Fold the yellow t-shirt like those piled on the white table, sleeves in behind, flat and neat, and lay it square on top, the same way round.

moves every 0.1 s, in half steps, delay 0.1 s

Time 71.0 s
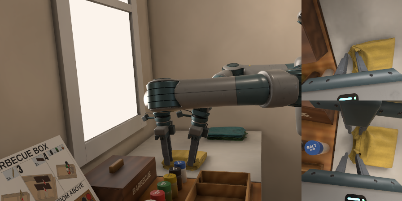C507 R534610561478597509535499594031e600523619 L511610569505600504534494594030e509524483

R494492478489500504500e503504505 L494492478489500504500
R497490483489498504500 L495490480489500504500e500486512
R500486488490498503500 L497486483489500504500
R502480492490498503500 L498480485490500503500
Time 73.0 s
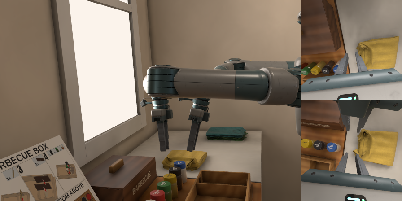C507 R534593557473596496533514593024e604516626 L508593564501599488534510593023e510514487

R508498521502500499494 L513498522502500499494
R509498532503500498500 L518498534
R513500541505500497494 L521500543503500498494
R515500549505500497500 L525500550503500498500
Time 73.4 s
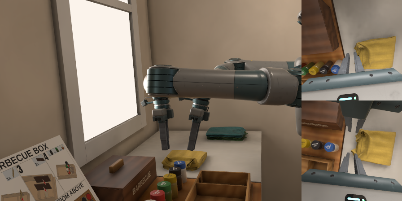C507 R535593561474596497533512594012e605516629 L510593568502599489535510593011e510514491

R515502554507500496496 L527502554505500497497
R515504554507500496500e513494522 L527504554
R513506550507500496497e510494517 L526506552505500497497
R511510547507500496500 L523508547
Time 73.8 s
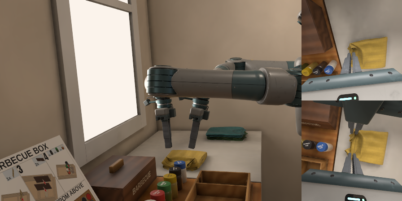C507 R537594570476597501534507594000e608515633 L514594578504600492535507594000e510515498

R511520542 L524516544503500498500
R511530538 L522526541
R508542533 L520538534
R505550525 L516548528e502520536
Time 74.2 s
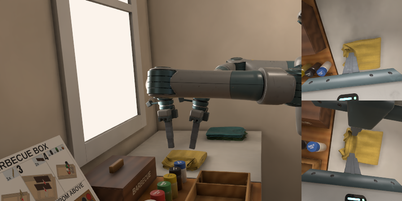C507 R538600576477597502534506594000e609517636 L517599584504600493535505594000e510517504

R502552515 L512554516
R500550507 L507554508
R499546503 L504548502
R498538501 L503542501
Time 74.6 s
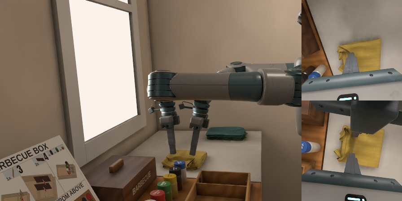C507 R538607578477597502534506594000e609523637 L518607585505600493535505594000e510521507

R500528500 L502530499
R502520499 L503522501
hold
R503504501
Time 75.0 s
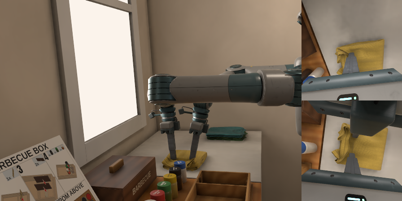C507 R538611578477597502534506594000e609525637 L518611585504600493535505594000e510523508

hold
R503498501
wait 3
L502498499
R502500499 L502500499
R502502499
L503502498
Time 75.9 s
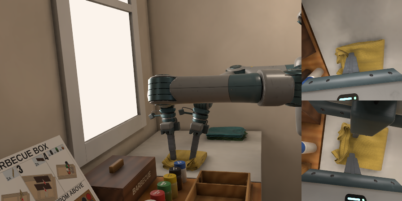C507 R538612578477597502534506594000e609526637 L518612585504600493535505594000e510523508

R503502501 L503502498
R501502502 L503504498
R501502502
R500502500 L503504501
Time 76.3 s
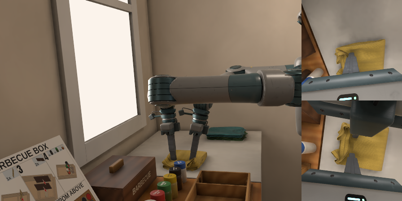C507 R537612578477597502534506594000e609526637 L518612585504600493535505594000e510524508

R502502499
R502502499 L503504501
R503502501
R503502501 L502502499
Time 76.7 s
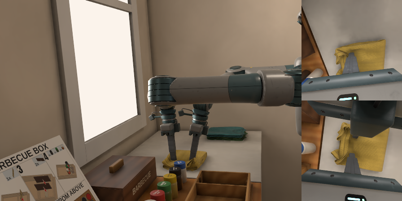C507 R537613578477597502534506594000e609527637 L518613585504600493535505594000e510524508

L502502499
hold
hold
hold
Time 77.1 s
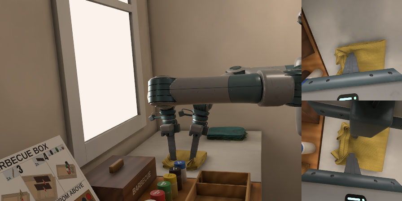C507 R537613578477597502534506594000e609527637 L518614585504600493535505594000e510524508

R502498499
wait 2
R502500499 L504500500
R503504501 L504504500
R501506502 L504506500
R501508502 L502508499
L502508499
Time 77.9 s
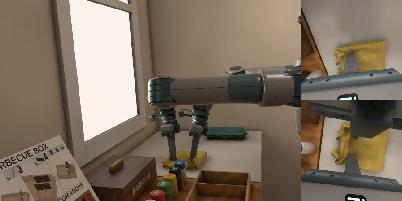C507 R537614578477597502534506594000e609528637 L518614585504600493535505594000e510525508

R502500499
hold
R502500499 L502502499
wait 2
R502500499500500500540 L503500498499500498540
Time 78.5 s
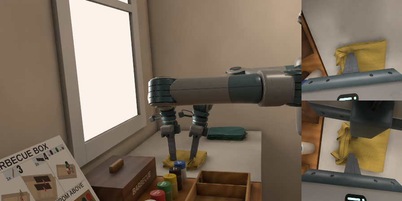C507 R537614578477597502534506594000e609528636 L518615585504600493535505594000e510525508

R502500499500500500540 L503500498499500498540
R503500501500500500539 L503500501500500500539
L503502501
R502502503
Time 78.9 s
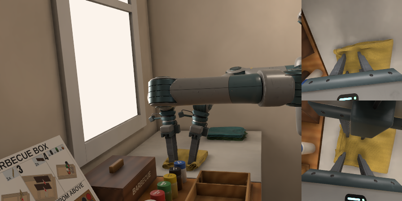C507 R537614577477597502534505594048e609528636 L518615585505600493535505594048e510525508

hold
L503500501
hold
hold
R503502501501500502532 L503502501500500500532
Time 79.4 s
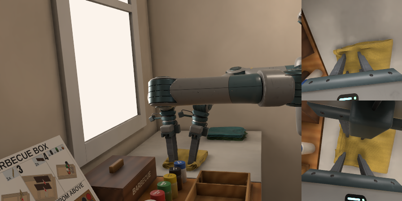C507 R537614577477597503534505594051e609528636 L518614585504600493535505594049e510525508

hold
hold
R504502502 L503502501
hold
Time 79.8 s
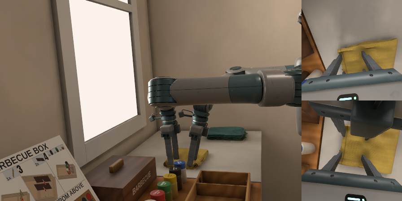C507 R537614578477597503534505594080e609528636 L518614585505600494535504594080e510525508

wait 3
R503498501 L503498501
R503494501 L503494501497500499500
R503486501 L503488501
R504478500497500499500 L503482501
R504468500 L503470501498500501500
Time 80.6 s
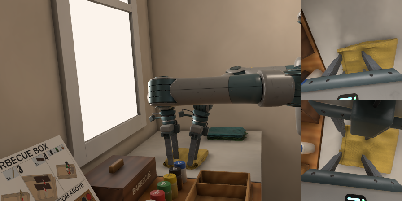C507 R537613578477597503534505594080e609527636 L518614585505600493535505594080e510524508

R507462500 L503460501
R507456500499502498500 L500450500
R509454507 L497444499500500500500
R512452516501502497500 L492438495502500499500
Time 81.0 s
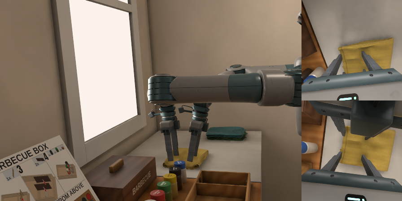C507 R538607578477597502534506594080e610523637 L518608585505600492535505594080e510521507

R518454531501500495500 L486434492503500498500
R524458544501500495500 L480428486
R528460555500500493500e527472535 L477426481503500498500
R529468562500500493500 L477426476503500498500
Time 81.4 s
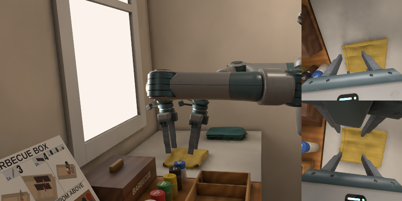C507 R541600584480598503534504594080e613519642 L514596584506600494535503594080e510517503

R530476566500500493500 L478426471506500499500
R527488565501500490500 L482430466504504500500
R522494566500500488500 L485430462504508502500
R514496568497500488500 L487432459502510503500
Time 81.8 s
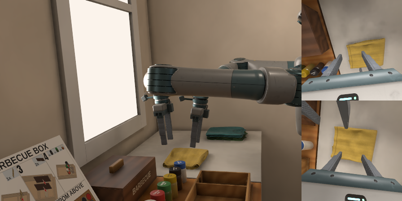C507 R544597593484599503535503594080e618517648 L511587579506600497536501593080e510512496

R508498569496500486500 L488432456501510506500e505468458
R502498575496500486500 L488432449501510506500
R498498575496500486500 L487434447501512506500
R494498573497500488500 L488438444500512504500
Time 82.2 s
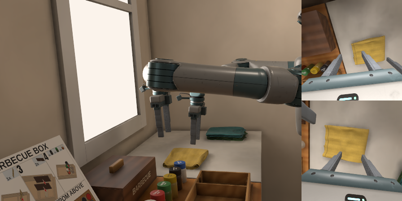C507 R545597604492600501535502594080e621518651 L509576572503600498541501591080e511508487

R492498570498500489500 L490444448502510503500
R492500558499500491500 L493452453501508502500
R493500551498500492500 L496462461501506502500
R495498535e491502493 L499472470
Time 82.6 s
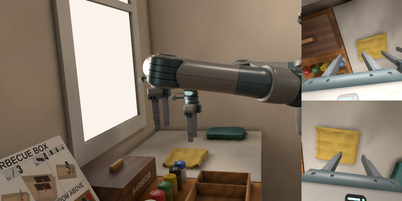C507 R543597614498600500535501594080e621520652 L507568564501600499546500589080e512506479

R496498525 L500480479499504503500
R499498514502500499500 L502488487
hold
hold
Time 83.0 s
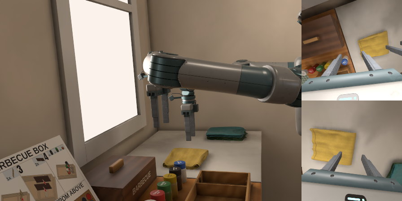C507 R542597618500600499535501594080e621519652 L506565561500600499548501588080e512505477

hold
hold
R504498502
R505498509500502500500 B499500502
R508498518 B497500506
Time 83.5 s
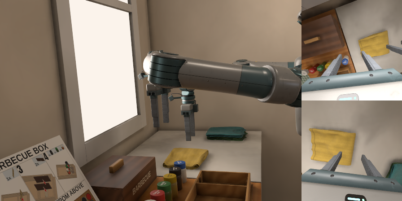C507 R542597619500600500535500594080e621519651 L506565561500600499548501588080e513505477

R512498528500506500500 B495500511
R515496538500506500500 B493500515
R517496550500508500500 B491500518
R519498560500510500500 B490499520
